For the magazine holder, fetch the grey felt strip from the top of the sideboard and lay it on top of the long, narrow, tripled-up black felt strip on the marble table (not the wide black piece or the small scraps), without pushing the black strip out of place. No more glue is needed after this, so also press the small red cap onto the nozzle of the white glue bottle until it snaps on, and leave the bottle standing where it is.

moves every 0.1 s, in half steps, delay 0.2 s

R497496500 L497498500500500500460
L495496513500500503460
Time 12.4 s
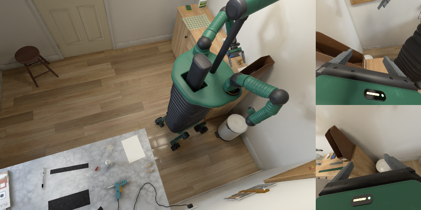C563 R719828410560557556550528418110e677711377 L708832534533553422407534484110e643730580

L496492531500498506460
L497488564497496511460
L494484596495494518500
L492482620495492524500
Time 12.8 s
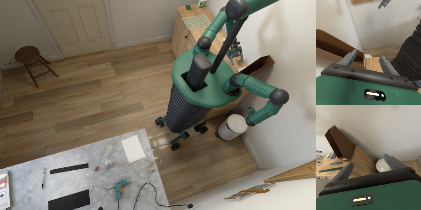C563 R719828410560557556550529418110e677711377 L708831541532554422406530482067e643730580

L492480631494490525500
L491480630494490525500
L492480626495492524500
L493484603497494520500
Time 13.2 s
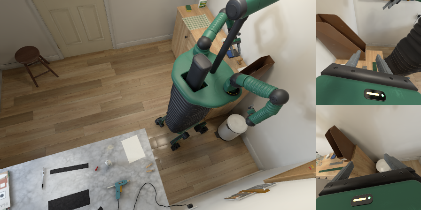C563 R719828410560557556550529418110e677711377 L707827568527556422404512475056e644738582

L495490571497496514500
R497498500 L496494537498496507500
R497498500 L498496513
L499496501500500500500
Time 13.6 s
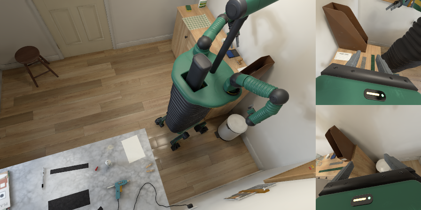C563 R719828410560557556550528418110e677711377 L707825584523557421404500472056e645751584

hold
hold
hold
hold
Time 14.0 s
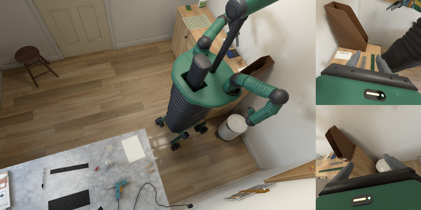C563 R719828410560557556550529418110e677711377 L707825585523557421404500472056e645752584

hold
L496494498
hold
L494496500
hold
L497498500
